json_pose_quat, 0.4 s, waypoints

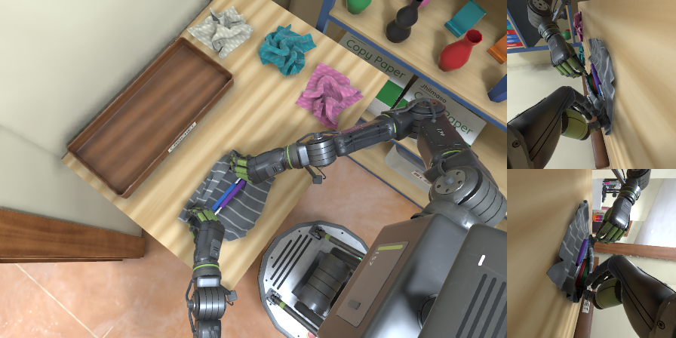R 464 -91 42, 81 3 -58, 7 99 14, 7, tips 15 36 124, 21 58 126, 4 58 126, -13 58 122, -27 60 109. L 466 103 39, 83 -7 -55, 1 99 -12, 8, tips 15 -35 125, 21 -58 125, 4 -58 125, -13 -59 122, -28 -61 110. Base. Camera 295 96 933, 14 -21 -97, -81 -59 1
{"right": {"position": [0.464, -0.091, 0.042], "rotation": [0.455, 0.061, 0.887, 0.046], "gripper": 0.007, "thumb": [0.015, 0.036, 0.124], "index": [0.021, 0.058, 0.126], "middle": [0.004, 0.058, 0.126], "ring": [-0.013, 0.058, 0.122], "little": [-0.027, 0.060, 0.109]}, "left": {"position": [0.466, 0.103, 0.039], "rotation": [0.471, -0.024, 0.880, -0.054], "gripper": 0.008, "thumb": [0.015, -0.035, 0.125], "index": [0.021, -0.058, 0.125], "middle": [0.004, -0.058, 0.125], "ring": [-0.013, -0.059, 0.122], "little": [-0.028, -0.061, 0.110]}, "base": [0.000, 0.000, 0.000]}

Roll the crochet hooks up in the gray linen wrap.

{"right": {"gripper": 0.016, "thumb": [0.015, 0.031, 0.124], "index": [0.021, 0.062, 0.126], "middle": [0.004, 0.062, 0.126], "ring": [-0.013, 0.062, 0.122], "little": [-0.027, 0.065, 0.109]}, "left": {"gripper": 0.017, "thumb": [0.015, -0.031, 0.125], "index": [0.021, -0.063, 0.125], "middle": [0.004, -0.063, 0.125], "ring": [-0.013, -0.064, 0.122], "little": [-0.028, -0.066, 0.110]}}
